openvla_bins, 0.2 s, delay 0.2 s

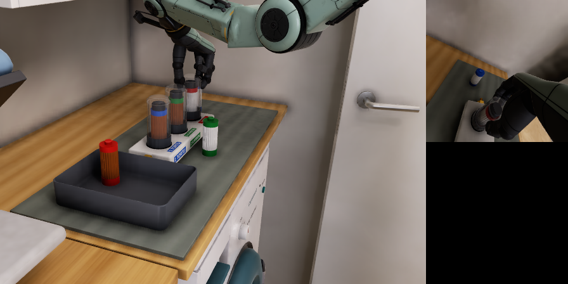R -59 -159 1162, -4 91 40, 66 -28 70, 50, tips 19 21 149, 30 90 150, 8 89 150, -14 52 67. Camera 474, 4 -91 -41

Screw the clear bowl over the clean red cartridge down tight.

128 127 129 129 112 121 117 128 128 128 128 129 128 128 128 128 128 128 128
